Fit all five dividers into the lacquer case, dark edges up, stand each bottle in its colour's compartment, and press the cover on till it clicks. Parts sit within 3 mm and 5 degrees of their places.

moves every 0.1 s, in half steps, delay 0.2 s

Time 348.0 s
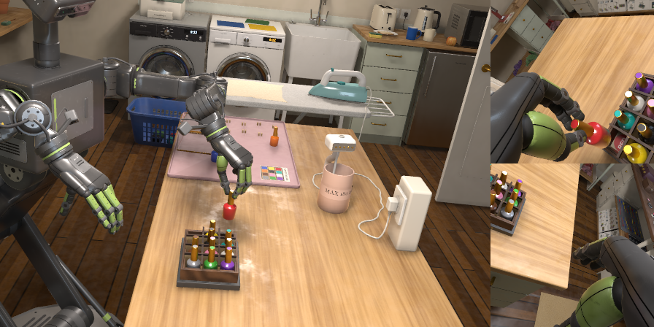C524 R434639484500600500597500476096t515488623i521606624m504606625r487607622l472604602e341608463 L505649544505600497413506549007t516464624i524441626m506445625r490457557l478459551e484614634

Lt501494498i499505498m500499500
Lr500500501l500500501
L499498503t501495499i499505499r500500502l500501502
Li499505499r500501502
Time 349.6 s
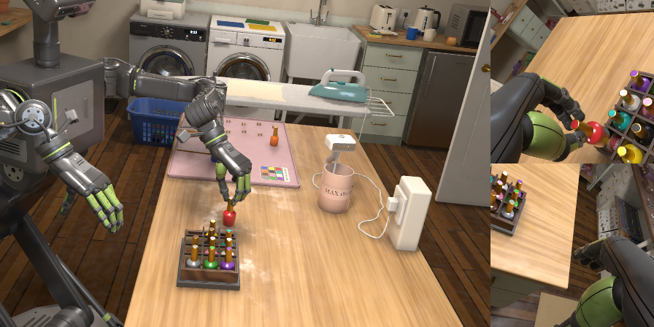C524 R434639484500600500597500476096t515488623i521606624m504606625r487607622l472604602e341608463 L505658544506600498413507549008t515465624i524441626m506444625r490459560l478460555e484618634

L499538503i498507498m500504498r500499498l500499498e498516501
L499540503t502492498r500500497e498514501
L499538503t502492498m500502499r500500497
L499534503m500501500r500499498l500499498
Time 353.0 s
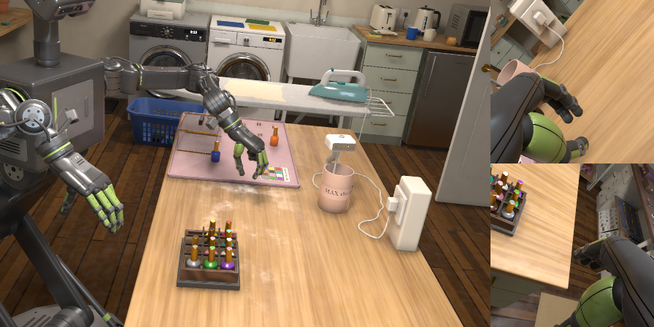C524 R434638485500600500597500476096t515488623i521606624m504606625r487607622l472604602e341608463 L519662607507600499403507524025t515473624i524433626m506433626r490460566l478461560e468619687

L521498603500488500500
L520498604500488500500
L520498604500488500500
L521496603500488500500
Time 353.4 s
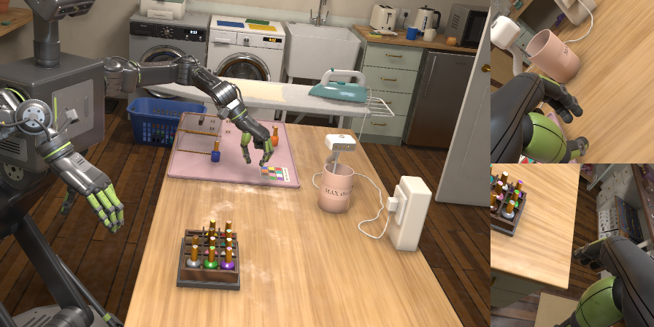C524 R434638485500600500597500476096t515488623i521606624m504606625r487607622l472604602e341607463 L524662633507600500401507514025t515473624i524433626m506433626r490460566l478461560e456617700

L522498605500486500500
L522498605500486500500
L521498603500488500500
L521498603500488500500
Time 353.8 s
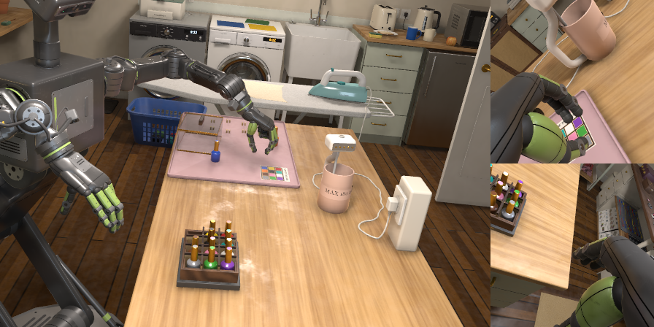C524 R434638485500600500597500476096t515488623i521606624m504606625r487607622l472604602e341607463 L529662657507600500400507504025t515473624i524433626m506433626r490460566l478461560e445615708

L521498603500488500500
L521496603502486499500
L521496603501486497500
L521498603499488498500
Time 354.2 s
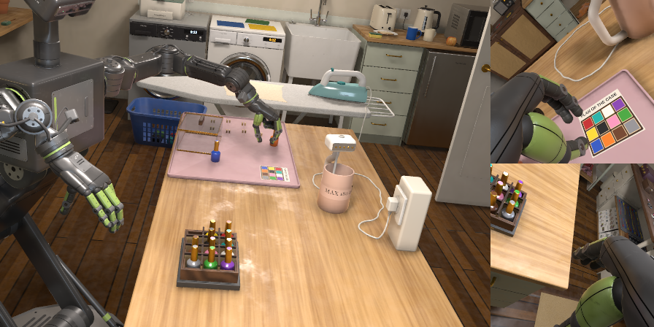C524 R434638485500600500597500476096t515488623i521606624m504606625r487607622l472604602e341607463 L533662677507600501400507496025t515473624i524433626m506433626r490460566l478461560e439613712

L521498603500488500500
L521496603502488499500
L521498603502488499500
L521500603500486500500
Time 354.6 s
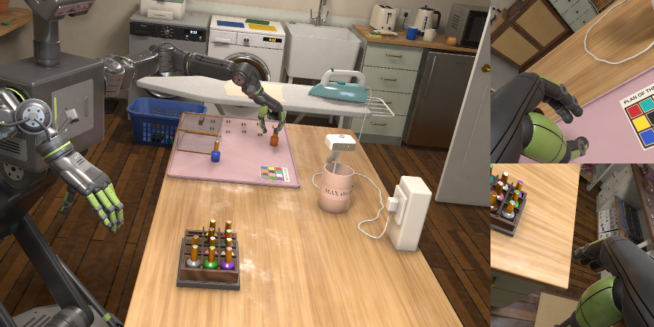C524 R434638485500600500597500476096t515488623i521606624m504606625r487607622l472604602e341607463 L539661703507600502401507486025t515473624i524433626m506433626r490460566l478461560e436612713

L523502602500486500500
L521504598502488499500
L520508590502490499500
L515512571502490499500
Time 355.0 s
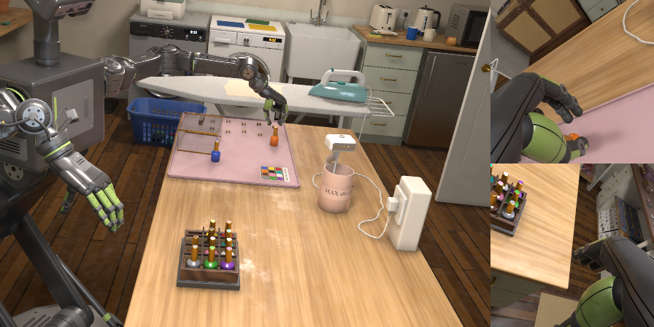C524 R434638485500600500597500476096t515488623i521606624m504606625r487607622l472604602e341607463 L543662723506600502403507477025t515473624i524433626m506433626r490460566l478461560e441614711

L509514544
L504510521502496499500
hold
hold
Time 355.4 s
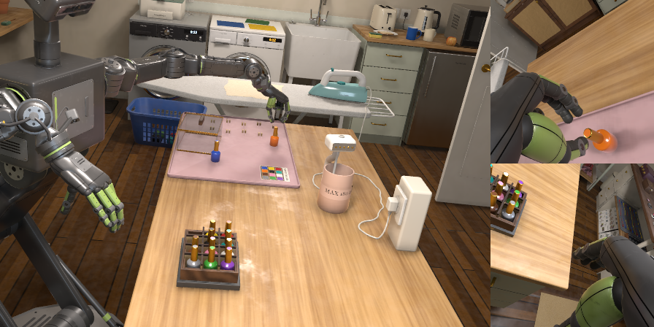C524 R434638485500600500597500476096t515488623i521606624m504606625r487607622l472604602e341607463 L546666734506600502404507473025t515473624i524433626m506433626r490460566l478461560e446616708

hold
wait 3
L498496497
L497496495
hold
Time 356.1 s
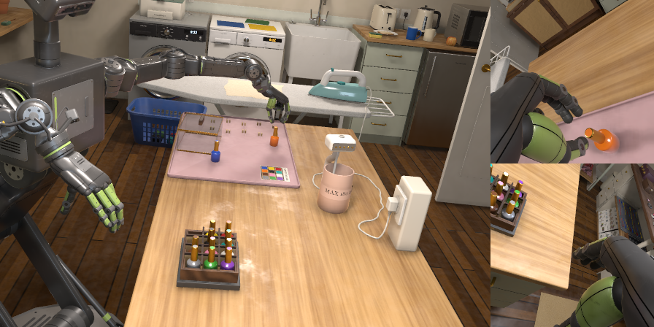C524 R434638485500600500597500476096t515488623i521606624m504606625r487607622l472604602e341607463 L546666734507600503404507472025t515473624i524433626m506433626r490460566l478461560e446616708

hold
L499504498
L499512498499502498500
L499524498497502499500
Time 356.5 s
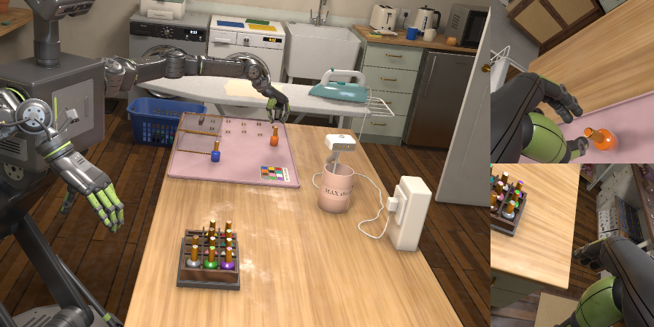C524 R434638485500600500597500476096t515488623i521606624m504606625r487607622l472604602e341607463 L545666734507600503404507472025t515473624i524433626m506433626r490460566l478461560e446616708

L497530499t500499500i500501500m500501500
L497526499t501494499i499504499m500503499r500500499l501500499
L497516499t500499500i500501500m500501500r500501500l501500500
L499506498t501494499i499503499m500503499r500500499l500500499
